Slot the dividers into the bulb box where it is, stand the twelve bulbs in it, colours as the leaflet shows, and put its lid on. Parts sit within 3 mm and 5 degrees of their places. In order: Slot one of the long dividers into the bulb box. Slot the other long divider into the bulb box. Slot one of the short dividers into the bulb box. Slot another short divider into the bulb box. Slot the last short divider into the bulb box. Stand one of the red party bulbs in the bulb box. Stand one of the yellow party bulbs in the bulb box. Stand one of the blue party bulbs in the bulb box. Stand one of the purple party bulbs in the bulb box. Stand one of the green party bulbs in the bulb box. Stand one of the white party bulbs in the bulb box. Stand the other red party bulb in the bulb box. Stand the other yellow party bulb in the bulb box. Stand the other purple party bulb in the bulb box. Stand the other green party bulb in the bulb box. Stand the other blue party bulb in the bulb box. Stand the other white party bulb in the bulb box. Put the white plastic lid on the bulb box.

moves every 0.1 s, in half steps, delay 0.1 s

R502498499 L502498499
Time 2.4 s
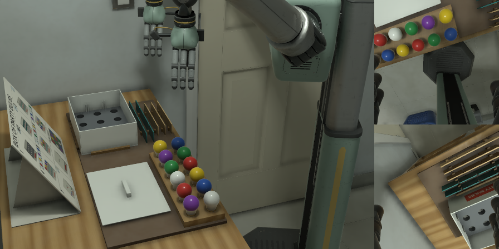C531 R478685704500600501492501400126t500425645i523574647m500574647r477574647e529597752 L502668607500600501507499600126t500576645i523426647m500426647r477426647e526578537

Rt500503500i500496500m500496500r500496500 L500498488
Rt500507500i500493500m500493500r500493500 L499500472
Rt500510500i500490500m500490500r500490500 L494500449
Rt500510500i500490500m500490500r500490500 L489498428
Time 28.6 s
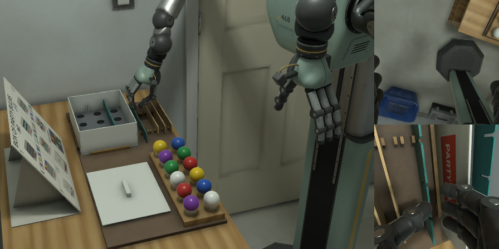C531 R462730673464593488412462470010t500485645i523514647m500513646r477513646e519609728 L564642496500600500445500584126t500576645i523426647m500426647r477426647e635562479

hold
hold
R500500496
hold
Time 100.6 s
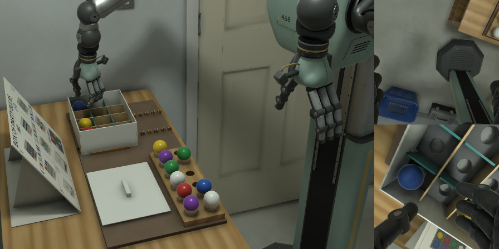C531 R421719661486599509580517443045t500468645i523531646m500531647r477530647e484615692 L565642496500600500445500584126t500576645i523426647m500426647r477426647e636562479

R566500410498528497500
R565498413498528497500
R567498412497526495500
R567498412495526496500
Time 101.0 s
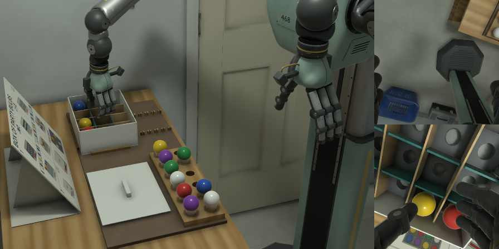C531 R433719644490599511569515429045t500468645i523531646m500531647r477531647e482615688 L564642496500600500445500584126t500576645i523426647m500426647r477426647e636562479

R565500413496526498500
R565500413498528497500e482508447
R565500413498528497500e483506444
R564498411496526498500e483504437
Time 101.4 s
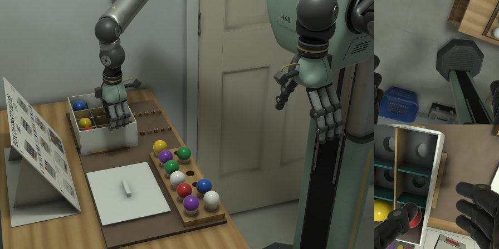C531 R447719625494599510554512416045t500468645i523531646m500531647r477531647e479618679 L564642496500600500445500584126t500576645i523426647m500426647r477426647e636562479

R567498412496526498500e484494434
R565498416496526498500e485486429
R565498416496526498500e488492427
R565498413496528498500e493496426
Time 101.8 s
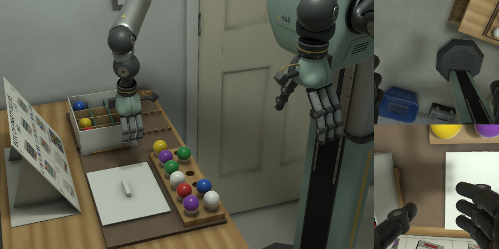C531 R461719606497600509536509407045t500468645i523531646m500531647r477531647e475617665 L564642496500600500445500584126t500576645i523426647m500426647r477426647e636562479

R567500412496528498500e496496419
R565498413496526498500e501504423
R563498417496526500500e506516427
R565498416496526500500e508504421
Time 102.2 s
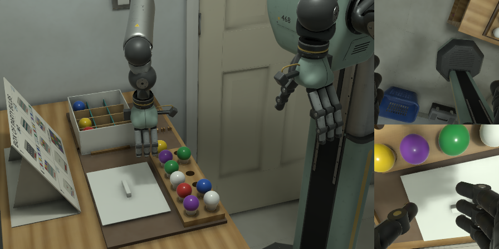C531 R476719586499600507516507402045t500468645i523531646m500531647r477531647e474616648 L565642496500600500445500584126t500576645i523426647m500426647r477426647e636562479

R566500414494526499500e512494411
R563498414494528499500
R565498416497528499500
R565498416497526499500
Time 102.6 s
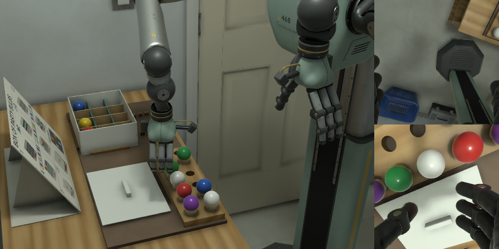C531 R489719567500600504496504400045t500468645i523531646m500531647r477531647e477617631 L565642496500600500445500584126t500576645i523426647m500426647r477426647e636563479

R563502417496526500500
R558506424496524500500
R548510438496520500500e534516438
R530516462497512502500e524510460
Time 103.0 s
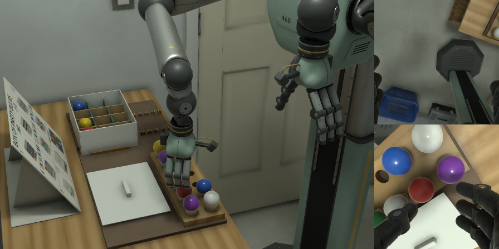C531 R505720547501600501475501403045t500468645i523531646m500531647r477531647e486623611 L565642495500600500445500584126t500576645i523426647m500426647r477426647e636562479

R517516482498506501500
hold
hold
hold
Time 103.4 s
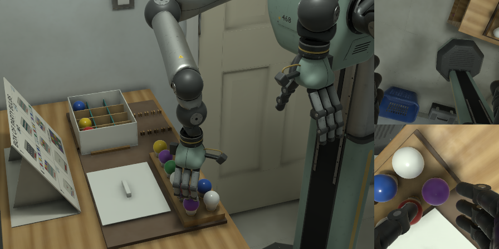C531 R508723543500600501470501404045t500468645i523531646m500531647r477531647e488624608 L565642495500600500445500584126t500576645i523426647m500426647r477426647e636562479

hold
hold
hold
hold
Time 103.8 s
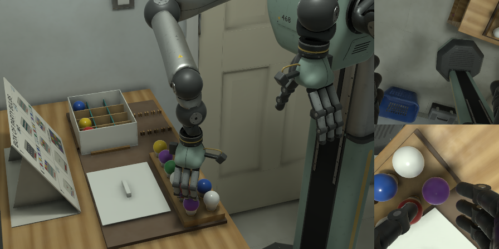C531 R507723543500600500470500404045t500468645i523531646m500531647r477531647e488624608 L565642495500600500445500584126t500576645i523426647m500426647r477426647e636562479

R499500506
hold
hold
R501498502
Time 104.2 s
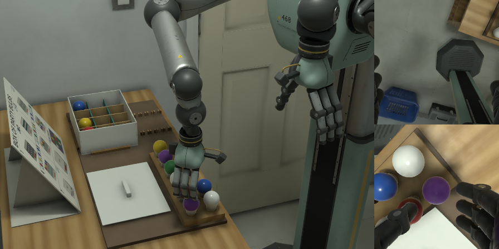C531 R507723543500600500471500404045t500468645i523531646m500531647r477531647e487624608 L565642495500600500445500584126t500576645i523426647m500426647r477426647e636562479

R501500502
R502512503
R503526505
R503534505
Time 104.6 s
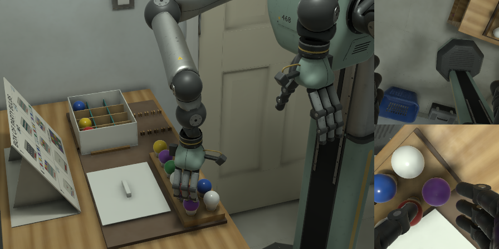C531 R507725544500600501471501404045t500468645i523531646m500531647r477531647e488625608 L565642495500600500445500584126t500576645i523426647m500426647r477426647e636562479

R502536503
R500530504
R500522504
R499510503
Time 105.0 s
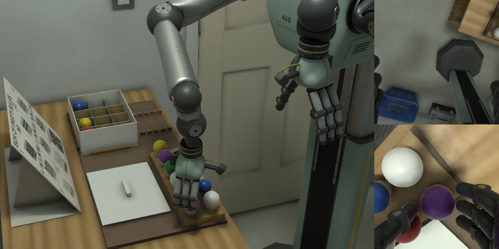C531 R508733544500600501471501404045t500468645i523531646m500531647r477531647e489629608 L565642495500600500445500584126t500576645i523426647m500426647r477426647e636562479

hold
hold
Rt500502500i500499500m500498500r500498500
Rt500505500i500495500m500495500r500495500
Rm500495500
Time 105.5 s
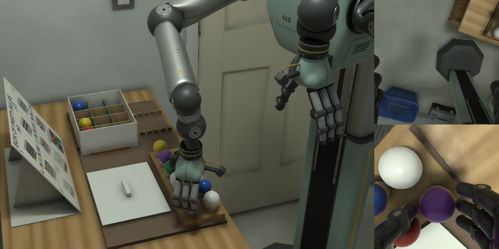C531 R508733544500600500471501404045t500468645i523531646m500531647r477530647e490630608 L565642495500600500445500584126t500576645i523426647m500426647r477426647e636562479

Rt500505500i500495500m500495500r500495500
Rt500501500i500501500m500499500r500499500
Rt500504499i500499500m500497499r500499500
Rt500506498m500495498r500499499
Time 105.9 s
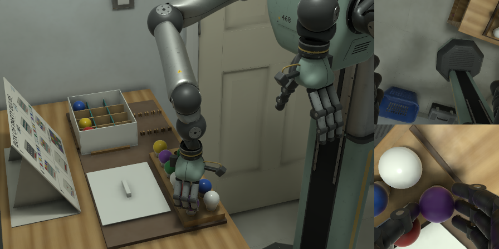C531 R508733544500600500471500404041t500471645i523527646m500530647r477525647e490630608 L565642495500600500445500584126t500576645i523426647m500426647r477426647e636562479

Ri500498499
Rt500506499i500497500m500494499r500498500
Rm500493499
R502496503i500499500r500499500
R502484503i500499500m500492499r500499500
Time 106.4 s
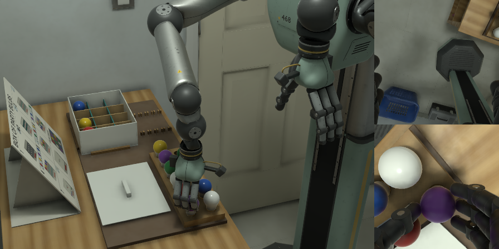C531 R508733544500600500471500404040t500473645i523524646m500530647r477524646e490630608 L565642495500600500445500584126t500576645i523426647m500426647r477426647e636562479

R501466502
R501444502498494501500
R500424504500488500500e484446505
R493408512500484500500e482420505
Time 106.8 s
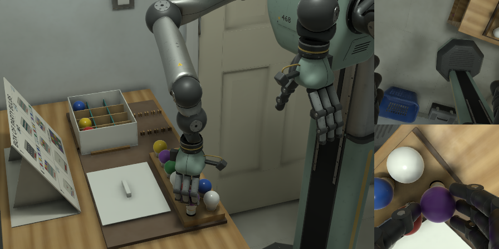C531 R508727544500600500472500404039t500473645i523523646m500530647r477523646e488627609 L565642495500600500445500584126t500576645i523426647m500426647r477426647e636562479

R484406522500482500500e479406516
R465430549499482498500e472418542 Le494500499
R445460574501484497500e466448569
R435484587502486499500e467476581
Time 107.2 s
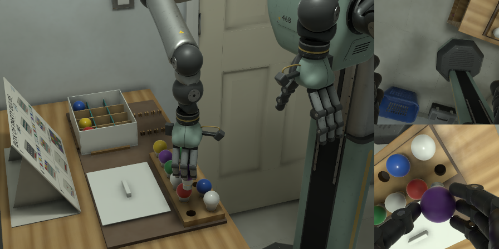C531 R503709549499600500485499401039t500473645i523523646m500530647r477523646e483608614 L565642495500600500445500584126t500576645i523426647m500426647r477426647e636562479

R433496591500488500500e471488588
R432500589500490500500e475492590
R433500588500490500500e483492585
R433498588501490502500
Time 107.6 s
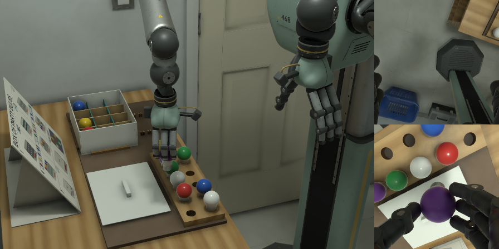C531 R489707568500600500494500400039t500473645i523523646m500530647r477523646e476604634 L564642496500600500445500584126t500576645i523426647m500426647r477426647e636563479

R433498588501490502500
R434500590500490500500
R433500588500490500500
R432500589501490502500
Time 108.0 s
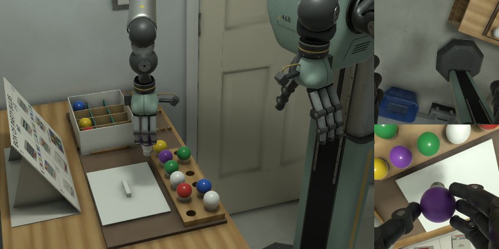C531 R474707586500600500502500400039t500473645i523523646m500530647r477523646e474603653 L565642496500600500445500584126t500576645i523426647m500426647r477426647e636563479

R435500587501490502500
R433498588500490500500
R435498587500488500500
R433500588501488502500
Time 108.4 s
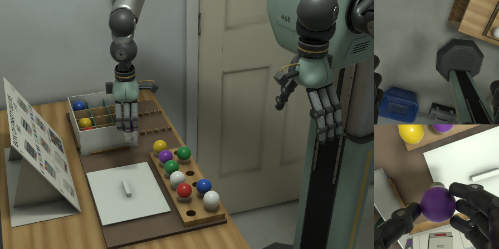C531 R459707605500600500510500400039t500473645i523523646m500530647r477523646e476603670 L564642496500600500445500584126t500576645i523426647m500426647r477426647e636563479

R432500589501490502500e512496545
R434498586501490502500e511494536
R435498587501490502500e511496531
R436498589501490502500e509502525
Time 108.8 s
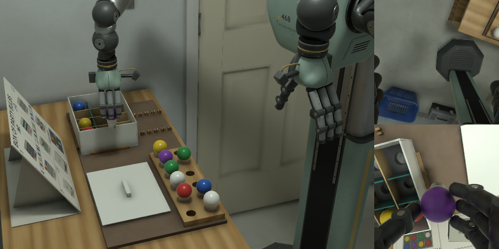C531 R442708626500600500519500402039t500473645i523523646m500530647r477523646e480602682 L564642496500600500445500584126t500576645i523426647m500426647r477426647e636563479

R433496588501490502500e506502517
R435498587501490502500e503510508
R434500586501488502500e499516503
R435504584501488502500
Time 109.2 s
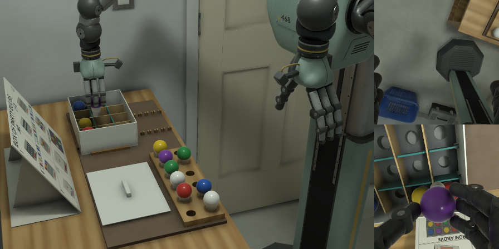C531 R427707646500600500527500404039t500473645i523523646m500530647r477523646e481604686 L564642496500600500445500584126t500576645i523426647m500426647r477426647e636562479

R441514581501486502500
R456538561501480502500
R474564538503478501500e488550460
R489562519503480501500e492550465
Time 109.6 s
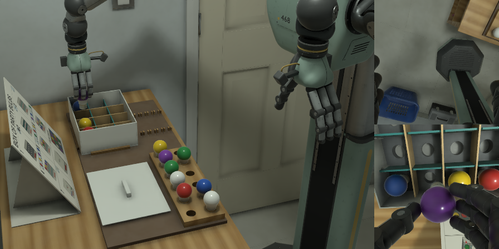C531 R416712660500600500537499407039t500473645i523523646m500530647r477523646e479607683 L564642496500600500445500584126t500576645i523426647m500426647r477426647e636563479

R499544506501486502500
R503520498
hold
R504498500
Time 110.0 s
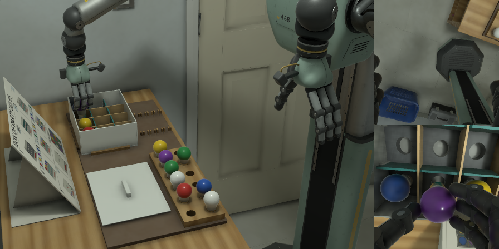C531 R414723662500600500546500411039t500473645i523523646m500530647r477523646e478615678 L564642496500600500445500584126t500576645i523426647m500426647r477426647e636562479

hold
R503500501
R503512501
R503524501
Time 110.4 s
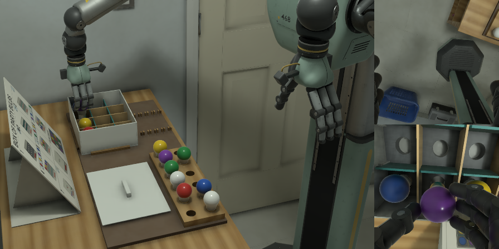C531 R414723662500600500546500411039t500473645i523523646m500530647r477523646e478616678 L564642496500600500445500584126t500576645i523426647m500426647r477426647e636562479

R503524501t500506499i500499500m500491498r500499500
R503522501
R503518501
R503512501
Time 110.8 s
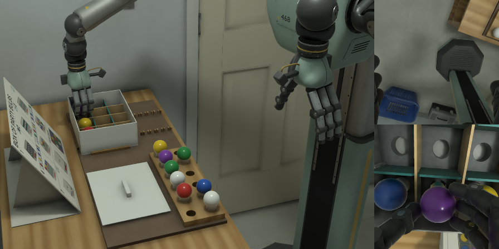C531 R414729662500600500546500411039t500473645i523523646m500530647r477522646e478619675 L564642496500600500445500584126t500576645i523426647m500426647r477426647e636562479

R503504501
hold
hold
hold
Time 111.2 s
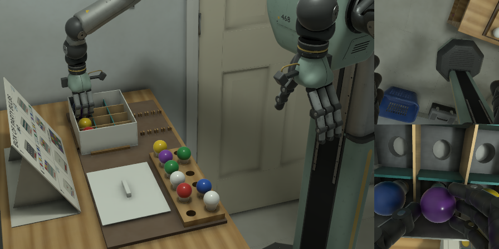C531 R414731662500600500546500411039t500473645i523523646m500530647r477522646e478620675 L564642496500600500445500584126t500576645i523426647m500426647r477426647e636562479

hold
hold
R503496498
hold
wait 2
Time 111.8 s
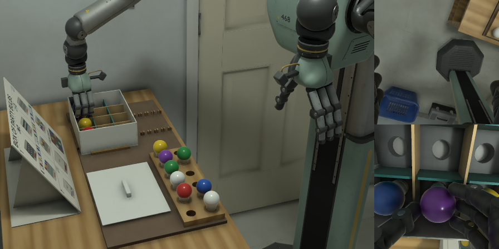C531 R414731662500600500546500411040t500473645i523523646m500530647r477522646e478620675 L564642496500600500445500584126t500576645i523426647m500426647r477426647e636562479

Rt500503499m500495499
Rt500499500m500499500
Ri500501500m500501500r500501500
Rt500499500
Rt500499500i500502500m500501500r500502500
Ri500502500m500501500r500502500
Rt500498500i500504500r500504500
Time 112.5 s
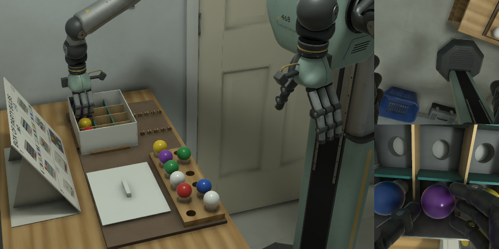C531 R414731662500600500546500411042t500471645i523524646m500531647r477523646e478620675 L564642496500600500445500584126t500576645i523426647m500426647r477426647e636562479

Ri500504500m500500499r500505500
R504488500t500499500m500498499
R504470500
R500456504500494500500m500498500
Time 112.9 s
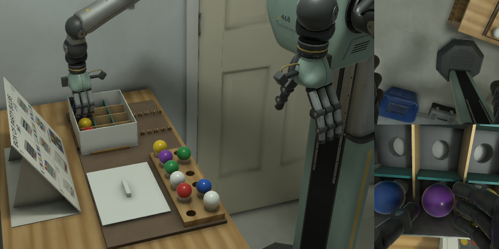C531 R414729662500600500546500411043t500470645i523528646m500531646r477528646e478619676 L564642496500600500445500584126t500576645i523426647m500426647r477426647e636562479

R500450512500486500500m500498500
R498458518500476500500t500504500i500497500m500497500r500497500
R495476525502470499500t500507500i500494500m500494500r500494500
R493488526500468500500t500510500i500490500m500492500r500491500
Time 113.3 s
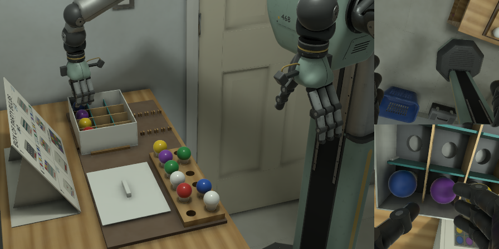C531 R413720665500600500560500420037t500472645i523526646m500527646r477526646e478613679 L565642496500600500445500584126t500576645i523426647m500426647r477426647e636562479

R493492526500466500500t500512500i500489500m500490500r500489500e501508494
R494494528500466500500t500505500i500490500m500489500r500490500e501516494
R496498527500466500500t500505500i500496500m500495500r500496500
R495496525501468502500t500504500i500497500m500495500r500496500
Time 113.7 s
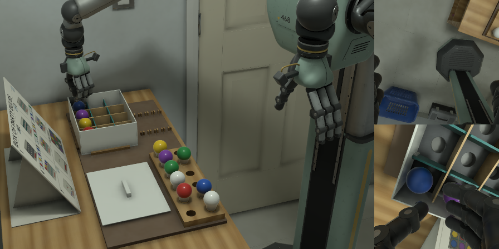C531 R411719671500600500579499438017t500481645i523515646m500516647r477515646e479615679 L564642496500600500445500584126t500576645i523426647m500426647r477426647e636563479

R495496522501470502500t500503499i500499500m500499500r500499500
R499496520500476500500t500506498i500497499m500498499r500498499
R499496513500482500500t500502500i500499500m500498500r500499500e497512488
R500498507501490502500t500502500m500499500e497514492
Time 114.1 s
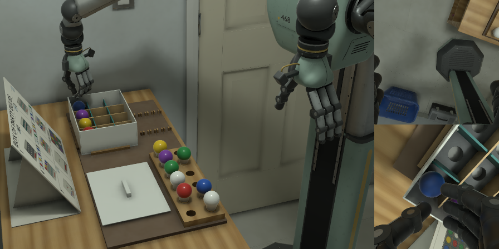C531 R409719675500600500588500453011t500485644i523513646m500514646r477514646e478615679 L564642496500600500445500584126t500576645i523426647m500426647r477426647e636563479

Rt500504499i500498500m500498500r500498500
R504498502500500500500t500499500i500501500m500501500r500501500
Ri500500501m500499500r500500501
Rt500498501
